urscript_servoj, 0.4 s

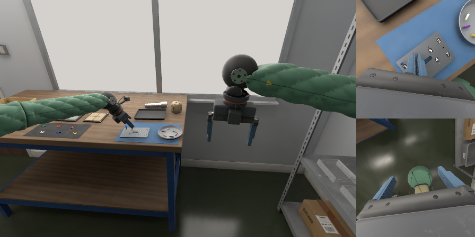R joints 95 36 -81 118 -81 99 -98, 639 -49 230, 0 0 -100, 0 -100 0, 110. L joints 90 55 -101 77 103 -51 -21, 970 448 33, 38 -32 -87, -63 -78 1, 4. Torso joints 618. Camera 154 20 552, 87 17 -47, 19 -98 0
servoj([1.6658, 0.6358, -1.4166, 2.0532, -1.4119, 1.7201, -1.7073]) # right
rq_move(0) # right
servoj([1.5743, 0.9573, -1.7542, 1.3511, 1.7953, -0.8966, -0.3697]) # left
rq_move(245) # left
set_torso([0.618])

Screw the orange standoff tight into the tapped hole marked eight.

servoj([1.6679, 0.6362, -1.4149, 2.0527, -1.4088, 1.7217, -1.7078]) # right
servoj([1.3892, 0.8573, -1.4218, 1.0975, 1.9399, -1.3081, -1.1940]) # left
rq_move(254) # left
set_torso([0.615])
